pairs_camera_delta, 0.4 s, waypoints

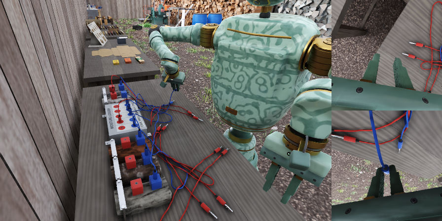R 58 -122 1058, 18 50 85, -92 -22 33, 12. L 246 178 423, -13 90 41, -63 -39 67, 28. Base. Camera 578, 0 -86 -51

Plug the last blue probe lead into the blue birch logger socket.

R: position x=+17 y=+47 z=-154 rotation rx=-20.9 ry=-0.5 rz=+10.6 grip=-12 | L: position x=+0 y=+0 z=+0 | base forward=+0 left=+0 turn_left=+0.0
